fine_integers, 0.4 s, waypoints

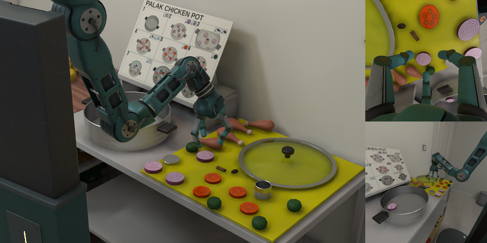R 438 -168 108, 2 2 -100, -32 95 2, 59, tips 0 -38 152, 33 19 152, -33 19 153. Base. Camera -947 -932 978, 76 47 -46, 53 -85 1
43823,-16832,10821,-5006,30804,307,5933,0,-3810,15215,3266,1886,15237,-3298,1904,15260,0,0,0

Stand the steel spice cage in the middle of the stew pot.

39964,-30906,10462,31,31316,14,5950,0,-3834,15238,3222,1918,15238,-3299,1862,15261,-1,0,0
